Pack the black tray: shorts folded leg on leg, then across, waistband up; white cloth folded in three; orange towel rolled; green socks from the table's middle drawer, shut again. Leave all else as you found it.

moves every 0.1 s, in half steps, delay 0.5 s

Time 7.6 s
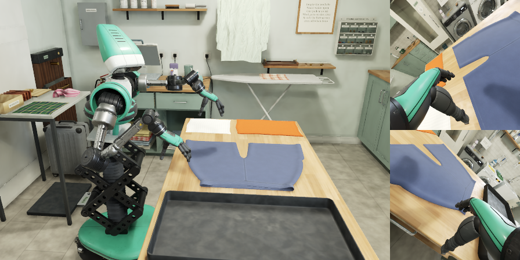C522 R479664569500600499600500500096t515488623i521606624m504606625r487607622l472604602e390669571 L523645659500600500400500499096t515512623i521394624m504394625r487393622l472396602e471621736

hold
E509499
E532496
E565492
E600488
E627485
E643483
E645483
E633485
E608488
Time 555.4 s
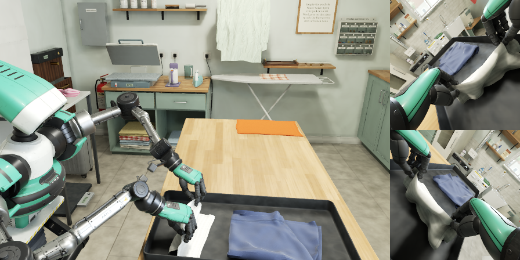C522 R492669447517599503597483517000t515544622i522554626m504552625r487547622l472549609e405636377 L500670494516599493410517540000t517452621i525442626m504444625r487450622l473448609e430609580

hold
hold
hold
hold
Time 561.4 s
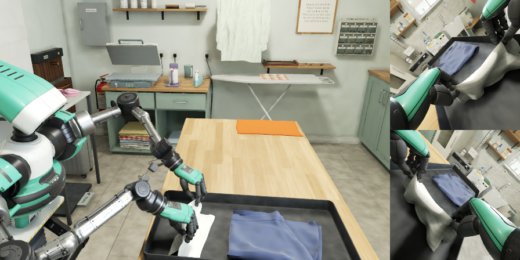C522 R493669447514599503597486517000t515544622i522554626m504552625r487547622l472549609e407635378 L501671493513599494409514540000t517452621i525442626m504444625r487450622l473448609e432609578

R520510498500500512500 L518510498502500514500
R520512498500500512500 L518512498502500512500
R518514498502500512500 L518512498502500512500
R518514498502500512500 L514514498502500512500
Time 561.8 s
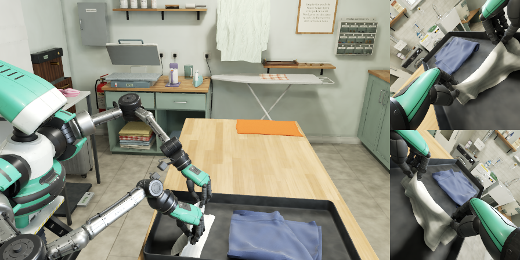C522 R498670446503600504598497517000t515544622i522554626m504552625r487547622l472549609e411635383 L505672493502600496409504540000t517452621i525442626m504444625r487450622l473448609e434609573

R516516498502500512500 L514514500500500512500
R516516498500500512500 L514514500500500510500
R514518498500500512500 L512514500502498510500
R514518498500500510500 L510514498502500510500
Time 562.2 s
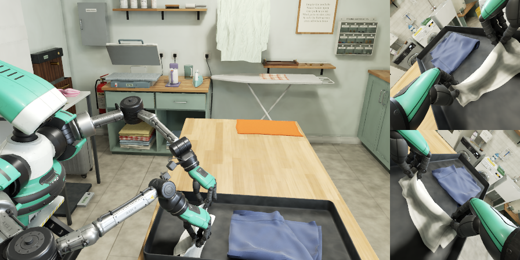C522 R502672446494600505598505517000t515544622i522554626m504552625r487547622l472549609e415634387 L508674493492600497409494540000t517452621i525442626m504444625r487450622l473448609e437611568

R512518498502500510500 L510516498502500510500
R512518498502500508500 L510516498500500510500e508508476
R510514500500500508500 L506512500500500508500
R506512500 L504508500500500506500
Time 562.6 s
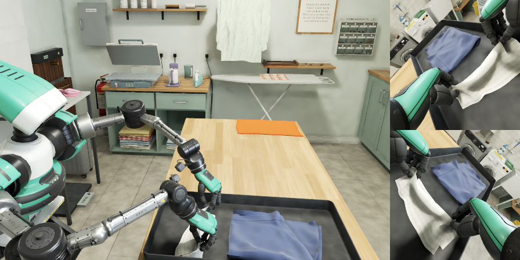C522 R504675446486599506598513518000t515544622i522554626m504552625r487547622l472549609e418634391 L511677492485599498409487540000t517452621i525442626m504444625r487450622l473448609e439614565

R502504500500500502500
hold
L500498500
hold
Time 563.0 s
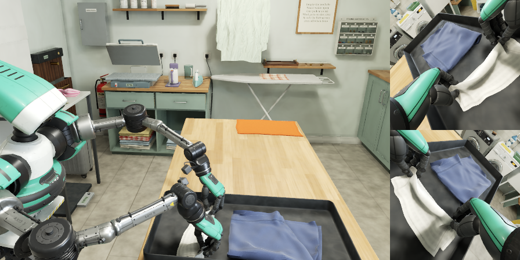C522 R507680445478597507596520518000t515544622i522554627m504552625r487547622l472549609e421635396 L513680492477597499411479540000t517452621i525442626m504444625r487450622l473448609e441616559

hold
hold
hold
hold
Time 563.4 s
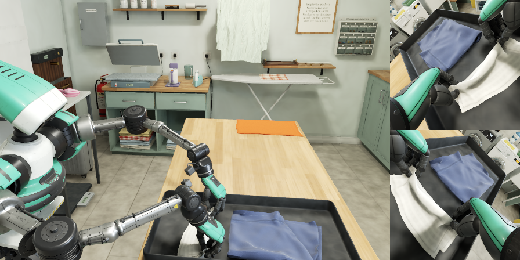C522 R508681445476597507596522518000t515544622i522554627m504552625r487547622l472549609e422635397 L513681492475597499411478540000t517452621i525442626m504444625r487450622l473448609e441617558

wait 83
R502500498500500504500 L502500502502500504500
R504502498500500508500 L504502502502500508500
R506502498502500508500 L506502502502500508500
R506502496502500508500 L508502504500500508500
R506502496500500508500 L508502504500500508500
R506500496500500508500 L506504504502500508500
hold
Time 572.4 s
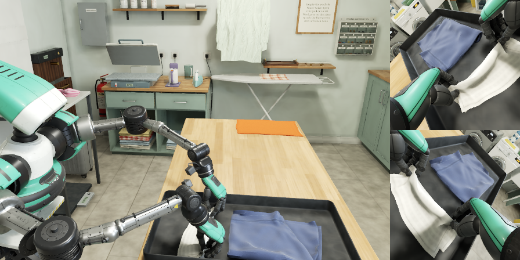C522 R508681445474596507595525518000t515544622i522554627m504552625r487547622l472549609e422635399 L513681492473596499412475540000t517452621i525442626m504444625r487450622l473448609e441617557

L502500502
hold
hold
hold
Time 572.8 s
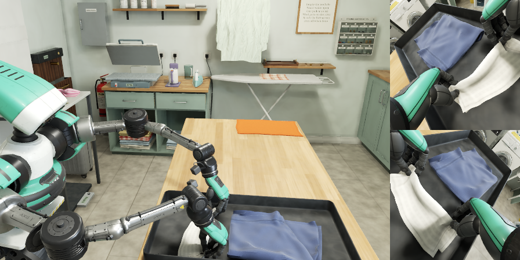C522 R509681445468594508594530518000t515544622i522554627m504552625r487547622l472549609e424634403 L515682493467594500413470540000t517452621i525442626m504444625r487450622l473448609e442619553

Rt504525487i497478491
Rt502516492i498486494m501496497r500505500l500504501 Lt501488494i495514494m501504498r500496500l499496500
Rt501498499i499502499m500506499r500509500l499511501 Lt499506500i496503497m501496499r500493500l498490500
Rt500486502i498504498m500511500r500520502l499518501 Lt499519503i498494499m500491500r500489500l500487500
Rt499483503i498511499m500513501r500515501l500512499 Lt499521503i499493499m500491500r500492499l500491500
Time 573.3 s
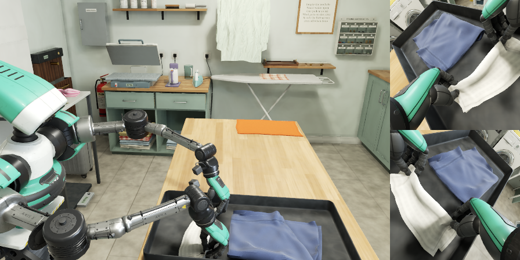C522 R509681444468594508593530518000t515544622i522555627m504552625r487547622l472549609e425634403 L515682493467594500414469540000t517452621i525442626m504444625r487450622l473448609e443619552

Rt499483503i499510499r500509499l501506499 Lt499518503i499492500m500493501r500491500l501493500
Rt499493501i500506500m500504500l501503499 Lt500507501i499497500m500498500
Rt500499500 Lt500501500
Rm500499500 Lt500498500
hold
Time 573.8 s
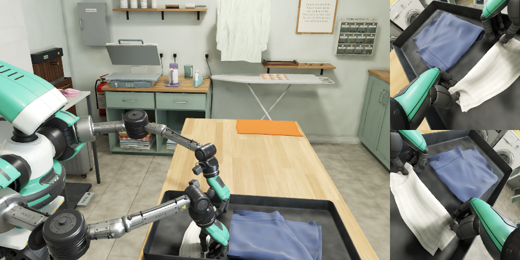C522 R509681444468594508593531518012t516534624i521559625m504562625r487564623l471565610e424634403 L515682493467594500414469540014t515466623i522438625m504437625r487440621l472435609e442619552

hold
hold
hold
hold
hold
